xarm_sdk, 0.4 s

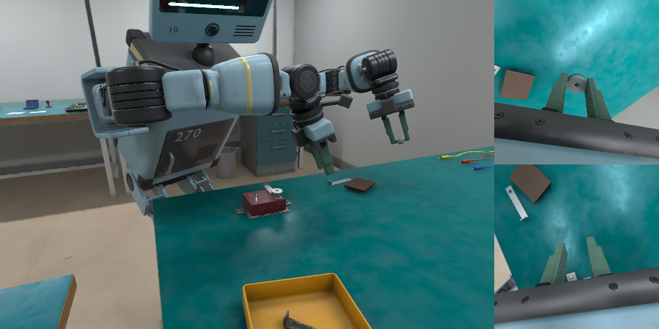R 567 29 107, 18 32 -93, 85 -52 -1, 30. L 628 310 131, 38 5 -93, 88 28 37, 26. Base. Camera 913 -550 348, -68 65 -34, 69 72 -2
right.set_servo_cartesian([567.1, 29.5, 107.3, -179.2, -21.9, 58.2])
right.set_gripper_position(230)
left.set_servo_cartesian([627.9, 309.6, 130.7, 157.9, 3.4, 106.1])
left.set_gripper_position(201)
base.move(0.0, 0.0, 0.0)

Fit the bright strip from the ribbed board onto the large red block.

right.set_servo_cartesian([525.3, 118.4, 105.6, -179.8, -24.1, 69.4])
left.set_servo_cartesian([627.7, 309.6, 130.9, 157.9, 3.4, 106.1])
left.set_gripper_position(132)
